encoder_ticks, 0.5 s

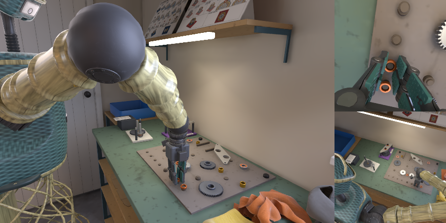R joints 134 59 25 124 -85 -58 -37, 580 -365 36, 0 1 -100, 100 -3 0, 20. Torso joints 643. Base. Camera 236 -998 499, 42 87 -26, 90 -43 0
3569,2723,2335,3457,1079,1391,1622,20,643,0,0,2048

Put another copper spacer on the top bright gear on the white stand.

3604,2718,2352,3468,1116,1358,1622,0,643,0,0,2048
